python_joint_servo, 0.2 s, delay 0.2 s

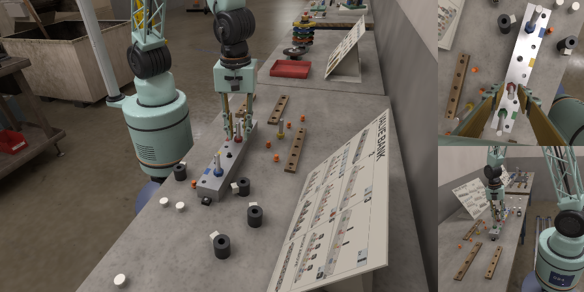R joints 112 21 136 0 23 58, -159 -463 86, 0 0 -100, -17 98 0, 40. Torso joints 37. Base. Camera -866 -736 582, 72 36 -59, 40 -91 -7
arm.servo_j([1.959, 0.359, 2.374, -0.001, 0.403, 1.008])
arm.gripper.move(0.040)
torso.move(0.037)
base.move(0.000, 0.000, 0.000)

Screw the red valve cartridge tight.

arm.servo_j([1.960, 0.375, 2.377, 0.004, 0.389, 0.326])
